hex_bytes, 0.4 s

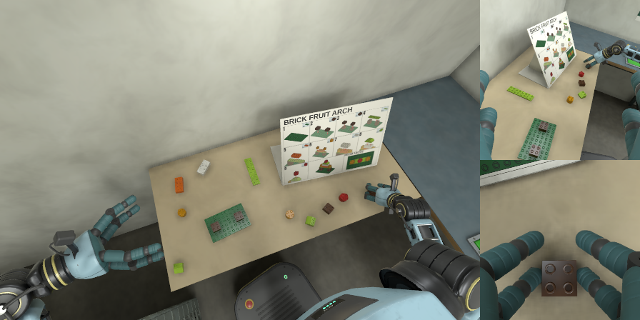R 512 897 308, 3 82 57, 100 0 -5, 25, tips 19 -20 131, 19 21 131, -19 22 131, -19 -23 132. L -215 495 91, 79 27 54, 60 -20 -78, 112, tips 19 66 131, 19 -66 131, -19 -66 131, -19 66 131. Base. Camera 1708, -2 89 45, 100 3 0

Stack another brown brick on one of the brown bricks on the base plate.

88E7997158207FD7D1FFF8008797CC8007227A380071F79E8008EA79F800800800800800800000800800800800800800800800800800800800800800800
